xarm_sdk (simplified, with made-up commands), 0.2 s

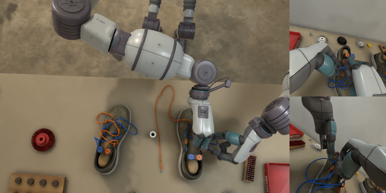R 865 159 103, 51 -2 -86, 85 12 50, 0, tips 24 49 133, 28 65 136, 9 56 80. L 861 209 112, -13 -72 -68, -89 -22 40, 4, tips 21 -41 153, 24 -75 155, 9 -54 93. Base. Camera 980 5 1023, -27 -6 -96, -16 99 -1
right.set_servo_cartesian([865.4, 158.9, 103.5, 149.6, 4.6, 95.6])
right.set_gripper_position(0)
right.move_thumb(23.8, 48.8, 133.3)
right.move_index(27.9, 64.9, 135.7)
right.move_middle(9.0, 55.9, 80.0)
left.set_servo_cartesian([861.5, 209.5, 112.1, 149.7, -38.1, -56.4])
left.set_gripper_position(27)
left.move_thumb(21.3, -40.6, 153.2)
left.move_index(23.8, -75.1, 155.1)
left.move_middle(8.7, -54.4, 92.8)
base.move(0.0, 0.0, 0.0)

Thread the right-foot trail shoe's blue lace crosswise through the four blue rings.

right.set_servo_cartesian([866.1, 153.6, 106.5, 150.0, 6.2, 96.1])
right.set_gripper_position(1)
right.move_thumb(25.0, 57.7, 128.5)
right.move_index(29.7, 55.9, 129.8)
right.move_middle(9.0, 55.9, 79.9)
left.set_servo_cartesian([862.0, 218.7, 117.1, 149.8, -38.1, -56.5])
left.move_thumb(21.3, -40.8, 153.2)
left.move_index(24.0, -75.6, 155.2)
left.move_middle(8.7, -54.5, 92.4)
